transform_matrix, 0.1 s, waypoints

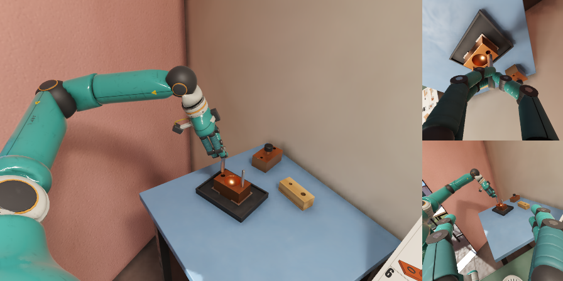R 392 -169 273, 35 93 -9, 90 -36 -26, 126, tips 0 -75 146, 12 74 147, -12 74 147. L 573 325 146, 39 -14 -91, 58 81 12, 0, tips 0 8 145, 12 -3 144, -12 -13 148. Base. Camera 161 -228 656, 47 68 -57, 82 -57 0
right matrix: 0.271 0.896 0.351 0.392 -0.009 -0.362 0.932 -0.169 0.962 -0.256 -0.090 0.273; gripper: 0.126; thumb: 0.000 -0.075 0.146; index: 0.012 0.074 0.147; middle: -0.012 0.074 0.147
left matrix: -0.718 0.578 0.387 0.573 0.572 0.807 -0.145 0.325 -0.396 0.118 -0.910 0.146; gripper: 0.000; thumb: 0.000 0.008 0.145; index: 0.012 -0.003 0.144; middle: -0.012 -0.013 0.148
base: 0.000 0.000 0.000

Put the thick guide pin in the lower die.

right matrix: 0.271 0.896 0.351 0.392 -0.010 -0.362 0.932 -0.169 0.963 -0.256 -0.089 0.273
left matrix: -0.724 0.579 0.375 0.573 0.563 0.810 -0.165 0.324 -0.400 0.091 -0.912 0.132; thumb: 0.000 0.001 0.142; index: 0.012 -0.002 0.144; middle: -0.012 -0.002 0.144
